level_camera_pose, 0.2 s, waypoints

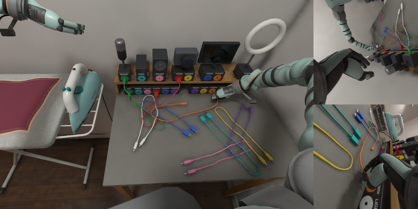R 323 581 491, -4 95 32, -100 -1 -10, 0, tips 15 29 91, 16 44 92, 5 37 55. L -237 225 463, 45 53 72, -85 0 53, 20, tips 13 -23 105, 18 -55 105, 4 -56 105. Base. Head -19 46. Camera 605, 3 79 61, 100 -3 0
R581645373496595532400499490000t500500500i500500500m500500500 L441556366545553572415500553020t500500500i500500500m500500500 B500500500 E500500

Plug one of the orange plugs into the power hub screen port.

R579647375497595532400500490000t500505498i501496498m500500501
